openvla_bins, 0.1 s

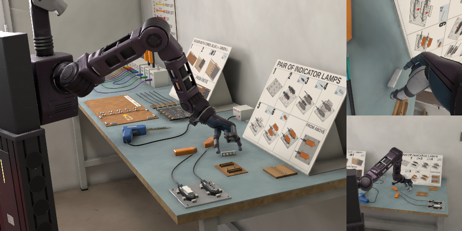R 181 108 1793, 15 92 -36, 98 -11 13, 40, tips 13 3 105, 13 75 106, 5 36 61, -9 34 55, -18 33 50. Base. Camera 615, -7 -96 -26

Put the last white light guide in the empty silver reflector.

128 128 128 119 129 127 96 128 132 128 128 124 128 128 128 126 128 128 126 128 128 126 128 128 128
